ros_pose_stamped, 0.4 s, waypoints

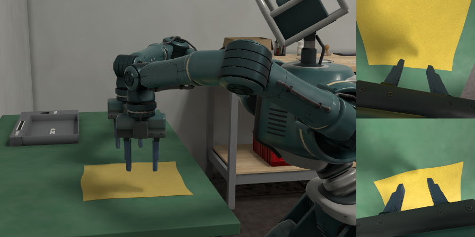R 475 -125 904, 0 1 -100, -100 3 0, 50. L 466 77 907, 0 -1 -100, -98 18 0, 50. Base. Camera 599 1188 1285, -19 -95 -23, -98 19 1
right_pose: {position: {x: 0.4754, y: -0.1252, z: 0.9038}, orientation: {x: -0.695, y: 0.719, z: 0.002, w: 0.003}}
right_gripper: {position: 0.0499}
left_pose: {position: {x: 0.4656, y: 0.0773, z: 0.9067}, orientation: {x: 0.642, y: -0.767, z: 0.002, w: 0.002}}
left_gripper: {position: 0.0497}
base: {forward: 0.0000, left: 0.0000, turn_left: 0.000}

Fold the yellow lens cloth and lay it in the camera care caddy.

right_pose: {position: {x: 0.4759, y: -0.1134, z: 0.8955}, orientation: {x: -0.695, y: 0.719, z: 0.003, w: 0.003}}
left_pose: {position: {x: 0.4780, y: 0.0904, z: 0.8913}, orientation: {x: 0.696, y: -0.718, z: 0.002, w: 0.003}}
base: {forward: -0.0001, left: 0.0002, turn_left: 0.000}
